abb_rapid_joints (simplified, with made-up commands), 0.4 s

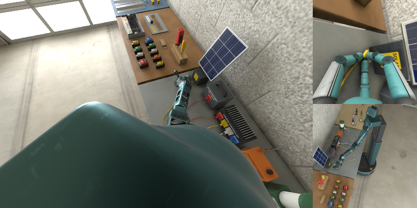R joints -23 30 49 30 -39 49, 674 235 18, 85 -1 -53, 25 -87 42, 11, tips 0 -14 152, 12 7 153, -13 7 152. Torso joints 696. Base. Head 41 64. Camera 76 41 769, 33 29 -90, 66 -75 0
MoveAbsJ [-22.9,30.1,49.4,30.2,-39.2,49.0], v10, fine, tool0;
g_MoveTo 11.1;
Set_thumb [0.0,-13.7,152.5];
Set_index [11.6,6.7,153.0];
Set_middle [-12.5,7.2,152.3];
Set_torso [696.0];
Set_base [0.0,0.0,0.0];
Set_head [41.4,64.2];

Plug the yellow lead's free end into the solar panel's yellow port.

MoveAbsJ [-22.9,30.3,48.5,30.6,-38.7,48.5], v10, fine, tool0;
g_MoveTo 0.0;
Set_thumb [0.0,-7.4,150.2];
Set_index [4.0,2.4,149.8];
Set_middle [-6.0,3.9,149.3];
